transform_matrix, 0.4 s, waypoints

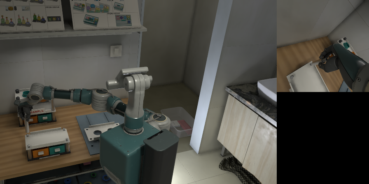R 729 143 207, -1 0 -100, 98 17 0, 12, tips 15 33 124, 23 60 125, 6 61 125, -10 43 56, -22 42 51. Base. Camera -563 638 1092, 61 -64 -47, -70 -72 7
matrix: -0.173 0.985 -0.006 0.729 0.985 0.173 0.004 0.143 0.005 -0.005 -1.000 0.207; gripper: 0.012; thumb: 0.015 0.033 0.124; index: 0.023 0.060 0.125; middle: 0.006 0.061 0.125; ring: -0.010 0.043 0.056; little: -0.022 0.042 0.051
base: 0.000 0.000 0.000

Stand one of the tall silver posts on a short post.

matrix: -0.173 0.985 -0.025 0.730 0.985 0.173 -0.017 0.147 -0.012 -0.027 -1.000 0.190; gripper: 0.000; thumb: 0.015 0.043 0.122; index: 0.023 0.056 0.124; middle: 0.006 0.056 0.123; ring: -0.011 0.042 0.056; little: -0.021 0.042 0.051
